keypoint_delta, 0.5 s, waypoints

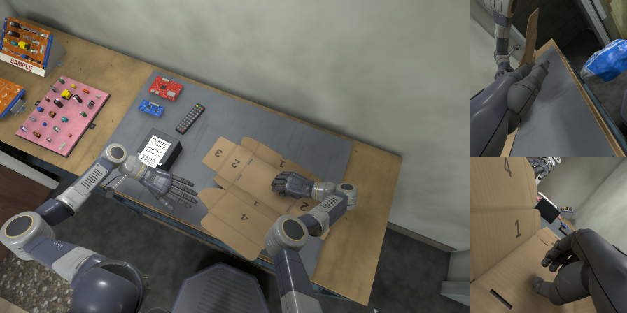R 161 1053 297, -47 87 17, -82 -50 28, 19, tips 22 31 124, 21 65 125, 4 65 125, -12 65 122, -28 67 109. L -216 1009 262, 31 94 -14, -85 34 39, 30, tips 56 -104 74, 27 -144 97, 4 -154 102, -18 -145 98, -40 -123 85. Base. Camera 1949, 0 93 38, 100 0 0

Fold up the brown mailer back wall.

R498510498516509494485490506t491481502i500500500m500500500r500500500l500500500 L500496503496502500504499497t507506504i498503504m500507506r500501501l500500500 B500500500
